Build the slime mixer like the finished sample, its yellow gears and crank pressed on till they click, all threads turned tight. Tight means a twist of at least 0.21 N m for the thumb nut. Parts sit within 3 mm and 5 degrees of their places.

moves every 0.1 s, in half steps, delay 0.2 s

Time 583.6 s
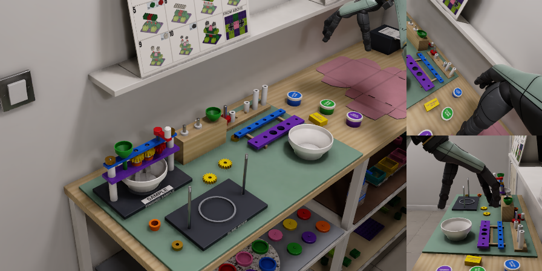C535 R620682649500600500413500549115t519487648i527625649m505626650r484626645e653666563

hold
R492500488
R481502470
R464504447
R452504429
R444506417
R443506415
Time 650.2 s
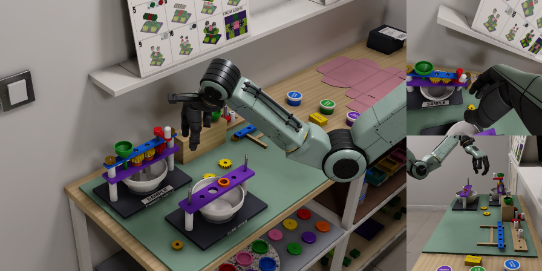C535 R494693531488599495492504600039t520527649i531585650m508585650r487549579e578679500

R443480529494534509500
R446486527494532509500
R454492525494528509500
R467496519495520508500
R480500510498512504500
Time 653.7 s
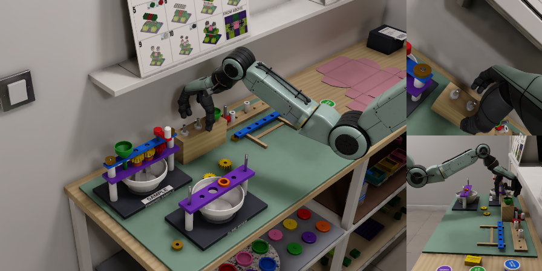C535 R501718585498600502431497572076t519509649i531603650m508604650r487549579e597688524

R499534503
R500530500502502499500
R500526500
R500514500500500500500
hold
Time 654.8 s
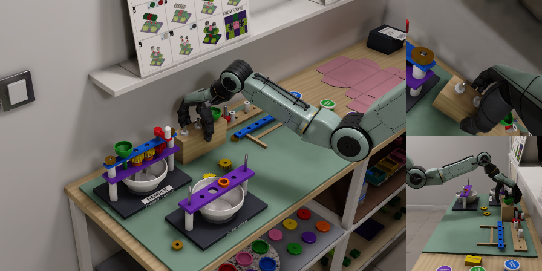C535 R500728586498600502431498572075t519509649i531603650m508603650r487549579e598688524

R500500500t500504500i500496500m500495500
Rt500504500i500496500m500495500
Ri500495500m500495500
Rt500503500i500495500m500495500
Rt500504500i500495500m500500499
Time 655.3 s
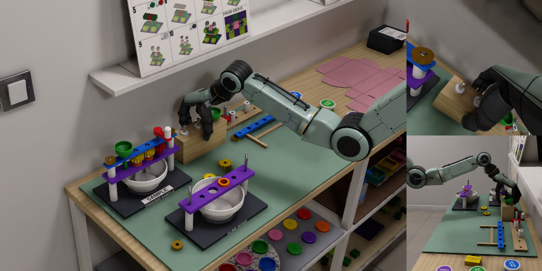C535 R500728586498600502431498572061t520516649i531596650m508595650r487549579e598688524

Rt500504500i500500499m500501500
Rt500500499i500498500m500498500
Rt500508499i499494499m500494499r500500499
Rt501516498i499488499m500489498r500500496
Rt501522497i499486498m500487497
Rr500500496
R504500495t501523496i499486498m499487497r500500497
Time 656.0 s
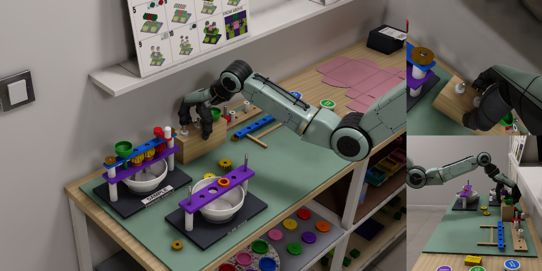C535 R500728586498600502431498572055t520519649i531593650m508593650r487549577e598688524

R511500488r500500497
R517500482r500501497
R521500477r500501497
R524500475
R524502475t503523496r500501497
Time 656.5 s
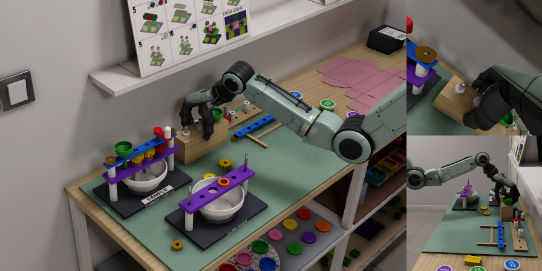C535 R502728584498600502431497572054t519520649i531593650m508593650r487549572e601691521

R521500477
R518500479
R514500484r500501498
hold
hold
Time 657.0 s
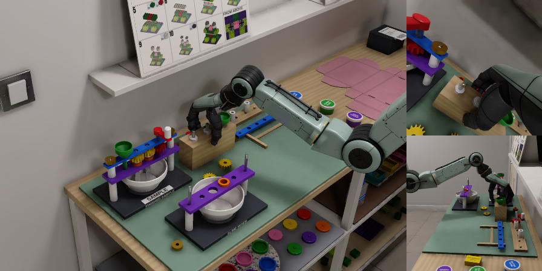C535 R508728579498600502431497572054t519520649i531593650m508593650r487551568e606694518

hold
R500500500500500500500
hold
hold
hold
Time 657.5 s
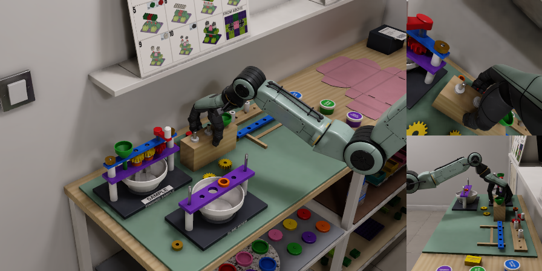C535 R508728578498600502431497572054t519520649i531593650m508593650r487551567e606694518

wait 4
Rt502516498i499491499m500491498
Rt501505500i500497500m500497500
Rt500499500i500501500m500501500
hold
Rt500499500
Rt500499500i500500499m500500499
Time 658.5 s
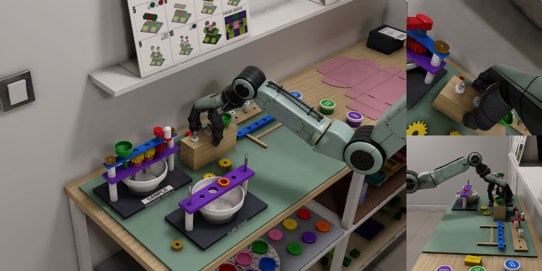C535 R508728578498600502431497572058t519518649i531595650m508595650r487551567e606694518

Rt500497500i500502500m500502500
Rt500493500i500506500m500506500r500498504
Rt500491500i499510500m500510500r500497507
Ri499506500m500507500r500498509
Rm500502500r500499507
Rr500500505
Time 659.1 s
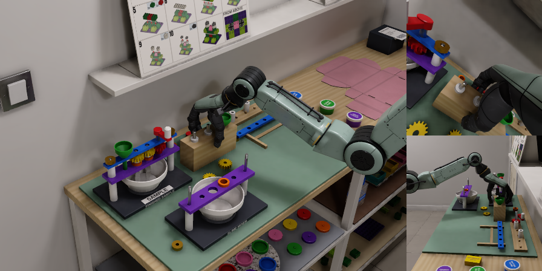C535 R508728578498600502431497572074t519510649i531603650m508604650r487549572e606694518

R500496500r500500503
R502482499r500500502
R501470497
R501464497499500498500r500500501
R502468499
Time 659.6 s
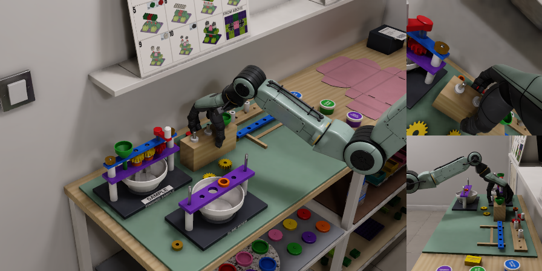C535 R508725578498600502431497572077t519508649i530604650m508604650r487548579e605694518

R500480500
hold
hold
R500496500
R503478498t500503500i500497500m500496500
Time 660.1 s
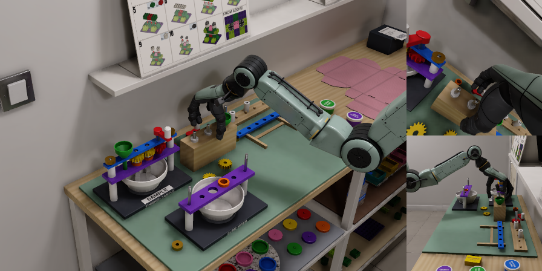C535 R508720578499600502431498572077t519508649i530604650m508604650r487548580e604693519

R504460495500502500500t500507500i500493500m500492500
R488450503499510503500t500510500i500490500m500490500
R468454516499520503500t500510500i500495500m500495500
R447486532498528501500t500503500i500495500m500495500
R435522539498532501500t500503500i500496500
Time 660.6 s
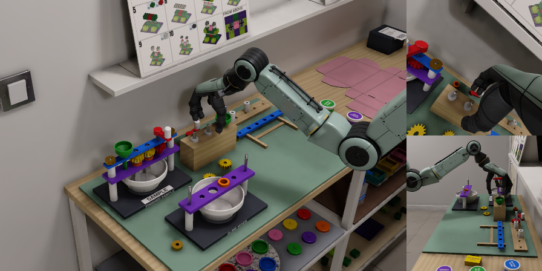C535 R507711578497600502435497576061t519516649i530596650m508595650r487548580e599690521

R438538537499532503500t500501500i500498500
R446540530500532504500t501510499i500495500m500495499r500500498
R455542519500534504500t500501500i500499500m500500499r500500501
R463542509500534504500m500501500r500500501
R471542499500534504500r500500501
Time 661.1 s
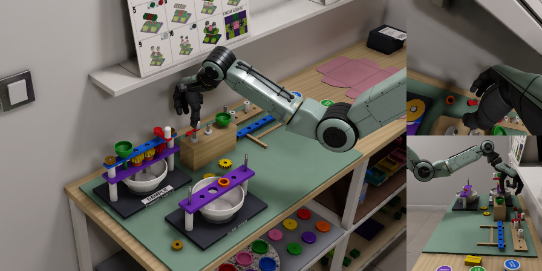C535 R491718587496600501461498592047t520524649i530591650m508590650r487548579e584678524

R477544493500532504500
R481548493500530504500
R486548493499526503500
R489542498501516502500
R492534505
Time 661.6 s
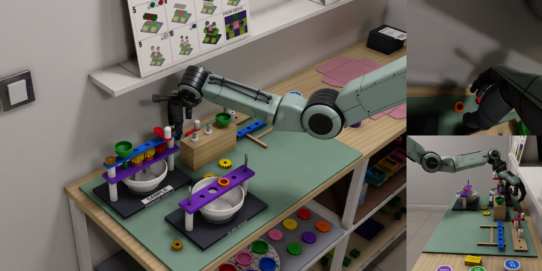C535 R484730587493600502490498600052t519521649i530591650m508592650r487548580e574669524

R496520505500500500500
R499506503
hold
hold
R498512501t500503500i500498500m500498500
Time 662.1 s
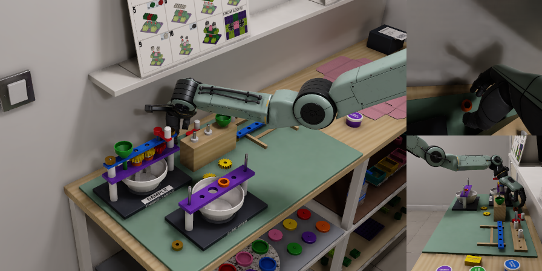C535 R483736587493600502495498600052t519520649i530591650m508592650r487548580e571666525

R496526500t500506500i500495500m500495500
R496528500i500495500m500495500
R496522500t500505500i500495500m500495500
R500514500t500505500i500495500m500495500
Ri500495500m500495500
